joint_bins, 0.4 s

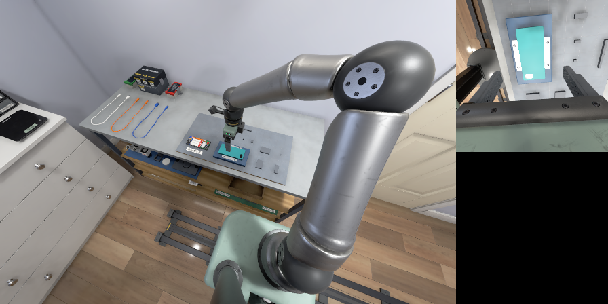R joints -5 31 43 111 -27 49 -28, 403 301 140, 0 0 -100, 100 1 0, 100. Torso joints 491. Base. Camera -3 174 708, 50 18 -85, 34 -94 0

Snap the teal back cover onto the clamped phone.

done
